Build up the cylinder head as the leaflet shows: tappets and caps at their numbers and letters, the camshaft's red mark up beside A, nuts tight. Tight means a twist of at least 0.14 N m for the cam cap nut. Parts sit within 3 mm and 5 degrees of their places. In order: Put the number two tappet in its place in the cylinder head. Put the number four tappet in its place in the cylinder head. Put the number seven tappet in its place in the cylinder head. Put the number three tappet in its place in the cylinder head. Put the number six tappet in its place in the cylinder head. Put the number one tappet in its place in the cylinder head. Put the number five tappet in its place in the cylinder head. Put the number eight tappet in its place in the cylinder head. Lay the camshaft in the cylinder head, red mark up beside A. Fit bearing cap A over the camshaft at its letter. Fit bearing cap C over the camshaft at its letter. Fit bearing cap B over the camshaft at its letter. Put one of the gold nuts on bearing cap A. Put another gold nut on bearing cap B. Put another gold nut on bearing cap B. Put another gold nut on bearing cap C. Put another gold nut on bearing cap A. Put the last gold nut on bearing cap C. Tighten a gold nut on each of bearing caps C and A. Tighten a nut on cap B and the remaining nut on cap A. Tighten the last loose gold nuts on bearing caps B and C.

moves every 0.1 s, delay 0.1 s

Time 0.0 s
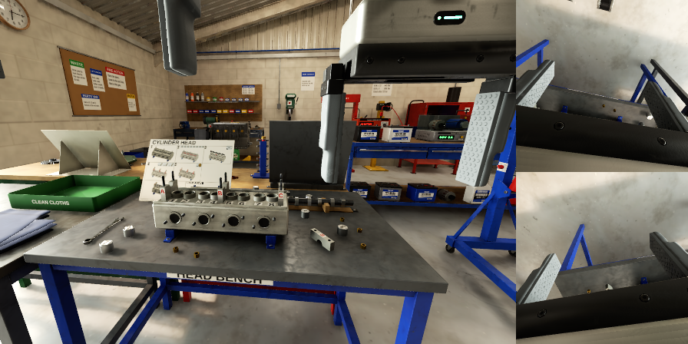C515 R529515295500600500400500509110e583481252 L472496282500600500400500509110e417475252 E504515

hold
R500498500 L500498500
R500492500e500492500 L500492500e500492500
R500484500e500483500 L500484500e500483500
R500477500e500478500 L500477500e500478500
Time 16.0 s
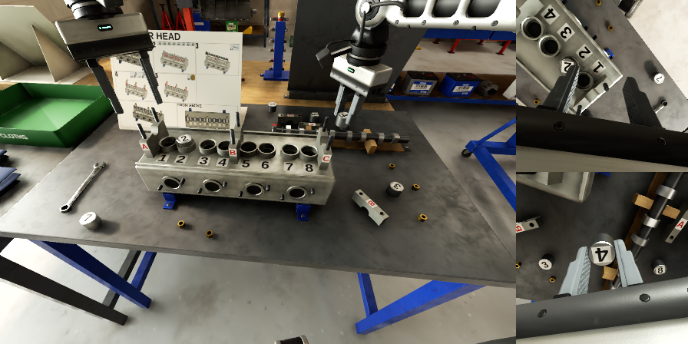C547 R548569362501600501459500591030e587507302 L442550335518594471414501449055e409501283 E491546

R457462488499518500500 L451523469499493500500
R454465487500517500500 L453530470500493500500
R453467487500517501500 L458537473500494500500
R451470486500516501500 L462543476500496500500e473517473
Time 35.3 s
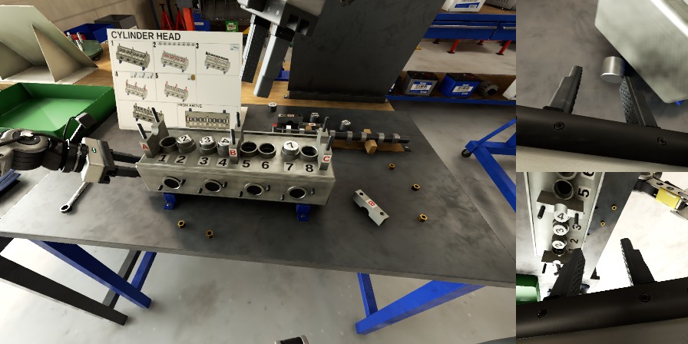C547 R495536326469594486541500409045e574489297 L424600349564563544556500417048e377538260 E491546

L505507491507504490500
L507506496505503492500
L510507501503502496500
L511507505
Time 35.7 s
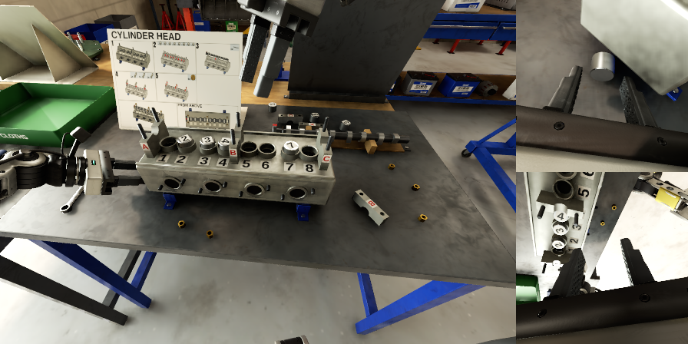C547 R495536326469594486541500409045e574489297 L426603347574551545552500415048e377545256 E491546

L509505506
L507505504
L504504503
L502502502500500500460
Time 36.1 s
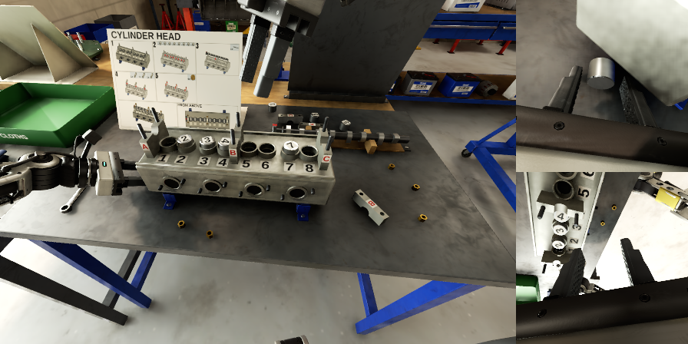C547 R495536326469594486541500409045e574489297 L430605349574550545552500414048e379548259 E491546

L501500501500500500460
L500500500500500500460
L500500499500500500490
L500500499500500500490
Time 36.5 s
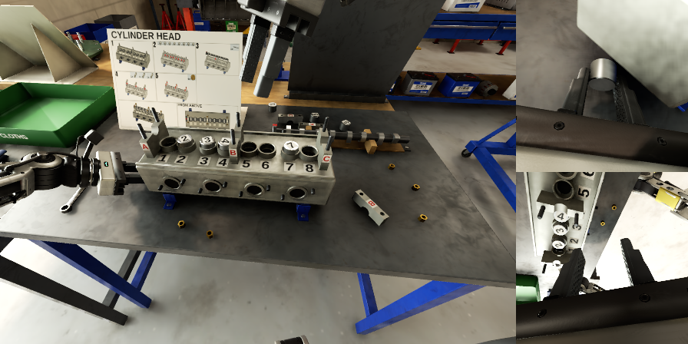C547 R495536326469594486541500409045e574489297 L430605349574550545552500414030e379548259 E491546

L498498498500500500490
L495496497
L491493495
L489492492500502499500
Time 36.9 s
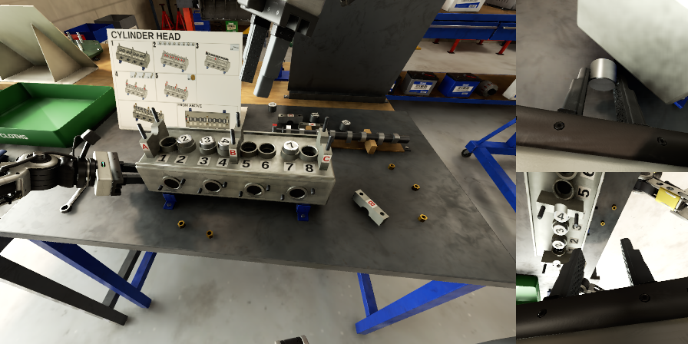C547 R495536326469594486541500409045e574489297 L428604348574550545552500415030e378548258 E491546

L490493484500509499500
L492496475500518500500
L494497467500531500500e507498513
L495497462500541500500
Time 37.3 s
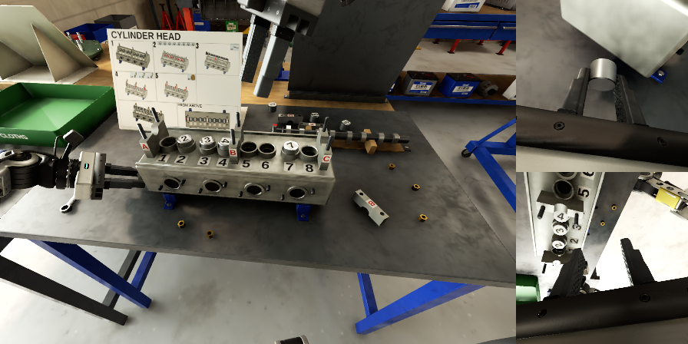C547 R495536326469594486541500409045e574489297 L424602338583550525528500404030e378546258 E491546

L497496461500546500500
L498498459500548500500
L500500459499545500500
L501503462499539500500
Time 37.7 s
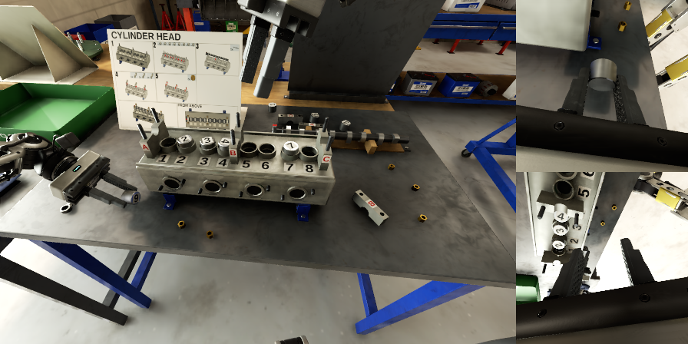C547 R495536326469594486541500409045e574489297 L423601321581550469464500407030e388548271 E491546

L501507474500527500500
L501510487500514500500
L501509495
L501506499
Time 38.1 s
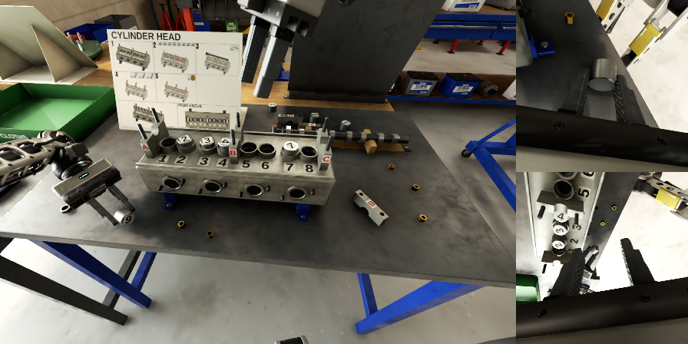C547 R495536326469594486541500409045e574489297 L423604314570550449442500419030e392549275 E491546

L500503500
L500502500500501500520
hold
hold
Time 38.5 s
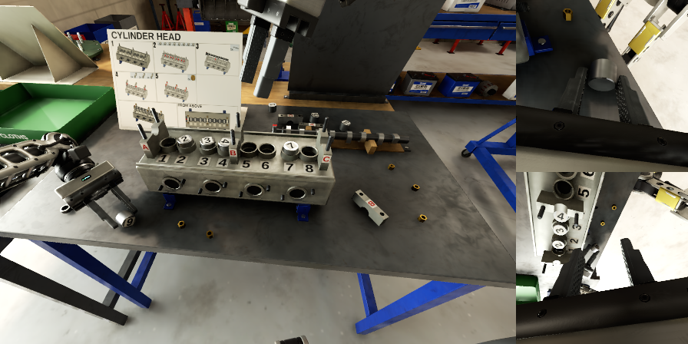C547 R495536326469594486541500409045e574489297 L423606314570550449441500419050e393550276 E491546

hold
L500500500501500501500
L500500500503500505500
L501499500507499510500e483481490
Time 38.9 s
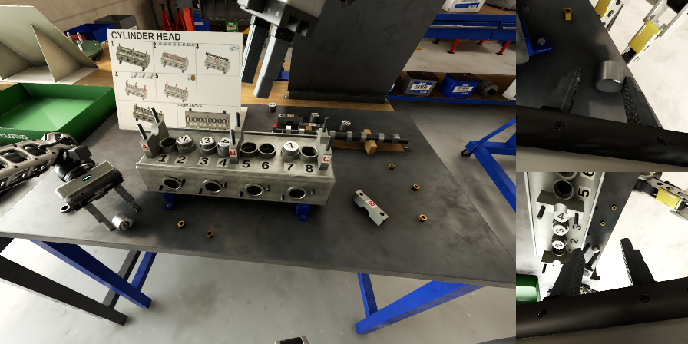C547 R495536326469594486541500409045e574489297 L423606313568553450441500420050e392549275 E491546

L501499499513499517500
L501499498517500523500
L501500498520500529500
L502500499523500533500
